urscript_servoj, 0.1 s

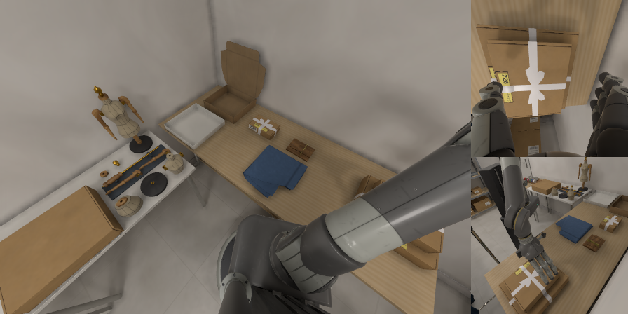R joints 45 32 -16 94 1 55 -55, 412 -511 210, 12 -11 -99, 88 -44 16, 152, tips 0 -102 171, 30 99 174, 0 100 173, -30 99 174. Torso joints 740. Base. Camera 9 172 836, 54 12 -83, 22 -97 0
servoj([0.7783, 0.5541, -0.2789, 1.6465, 0.0143, 0.9516, -0.9621])
rq_move(0)
set_thumb([0.000, -0.102, 0.171])
set_index([0.030, 0.099, 0.174])
set_middle([0.000, 0.100, 0.173])
set_ring([-0.030, 0.099, 0.174])
set_torso([0.740])
set_base([0.000, 0.000, 0.0000])

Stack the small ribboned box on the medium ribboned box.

servoj([0.7104, 0.4625, -0.2527, 1.7579, 0.0993, 0.7762, -0.8691])
rq_move(2)
set_thumb([0.000, -0.085, 0.176])
set_index([0.030, 0.085, 0.178])
set_middle([0.000, 0.085, 0.178])
set_ring([-0.030, 0.084, 0.178])
set_base([0.000, 0.000, 0.0001])
